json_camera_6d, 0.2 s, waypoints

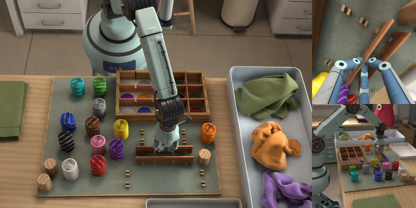R 32 158 1526, -5 59 81, 4 81 -59, 1, tips 0 -11 147, 5 5 146, -6 5 146. Base. Camera 2206, 5 -59 -81
{"arm": {"position": [0.032, 0.158, 1.526], "rotation": [0.998, -0.002, 0.061, 0.037, 0.810, -0.585], "gripper": 0.001, "thumb": [0.000, -0.011, 0.147], "index": [0.005, 0.005, 0.146], "middle": [-0.006, 0.005, 0.146]}, "base": [0.000, 0.000, 0.000]}

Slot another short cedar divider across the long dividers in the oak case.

{"arm": {"position": [0.032, 0.158, 1.525], "rotation": [0.998, -0.005, 0.063, 0.041, 0.808, -0.588], "gripper": 0.019, "thumb": [0.000, 0.012, 0.133], "index": [-0.018, -0.011, 0.126], "middle": [0.018, -0.010, 0.127]}, "base": [0.000, 0.000, 0.000]}
